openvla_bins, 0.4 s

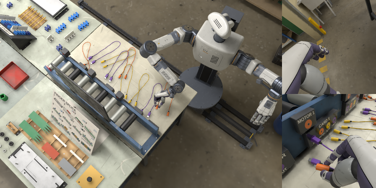R 114 81 1902, -20 82 54, -92 -34 18, 4, tips 15 31 125, 16 55 126, 7 44 64, -10 41 58, -21 40 52. L 652 106 1515, 3 38 93, 52 -80 31, 96, tips 15 12 123, 21 -106 124, 4 -106 125, -13 -107 122, -28 -104 102. Base. Camera 1880, -3 -38 -93

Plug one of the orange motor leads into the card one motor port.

55 112 140 131 148 173 0 128 128 128 128 128 128 128 129 127 128 130 126 128 129 127 128 128 128 128 128 128 255 128 128 128 128 128 128 128 128 128 128 128 128 128 128 128 128 128 128
